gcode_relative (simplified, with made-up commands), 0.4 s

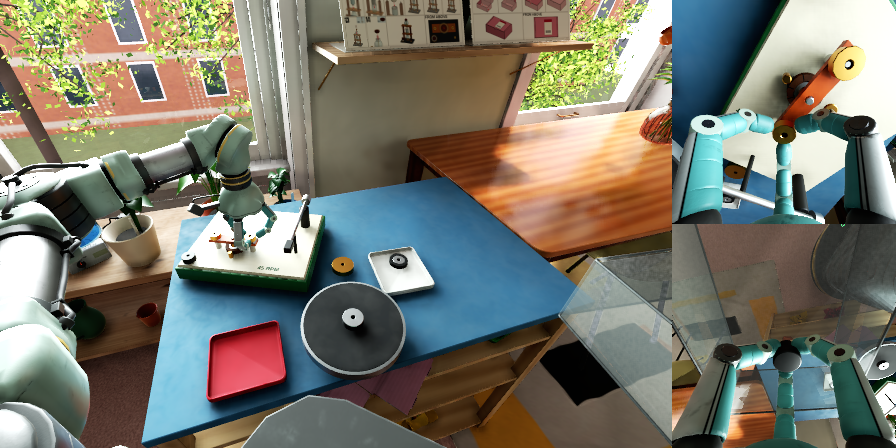R 398 -333 302, 0 0 -100, 0 100 0, 15, tips 0 -13 144, 14 10 144, -13 10 145. L 496 427 81, 0 0 -100, 13 99 0, 27, tips 0 22 133, 19 -10 133, -18 -11 133. Base. Head 24 38. Camera 104 35 534, 72 32 -62, 41 -91 0

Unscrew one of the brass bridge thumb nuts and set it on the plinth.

T1 G91 G1 X0.0 Y0.0 Z0.0 A0.0 B0.0 C0.0 S41.1
T2 G91 G1 X0.1 Y-0.1 Z1.0 A-0.2 B0.0 C45.5 S7.2
T2 M100 (thumb) 0.0 -0.7 -2.5
T2 M100 (index) -2.7 2.1 -3.3
T2 M100 (middle) 3.6 1.9 -3.4
